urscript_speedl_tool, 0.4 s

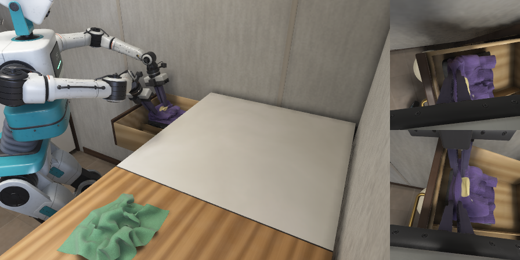R -221 692 1358, 37 86 37, 86 -16 -49, 10. L -172 691 1445, 26 96 -11, 84 -28 -47, 8. Base. Camera 1417, 0 51 86, 100 1 0

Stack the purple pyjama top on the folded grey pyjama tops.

speedl(in_tool([-0.002, 0.011, 0.003, 0.00, 0.00, 0.00]), a=5) # right
rq_move(206) # right
speedl(in_tool([0.000, 0.008, 0.002, 0.05, 0.00, 0.03]), a=5) # left
rq_move(198) # left
set_base([0.000, 0.000, 0.000])
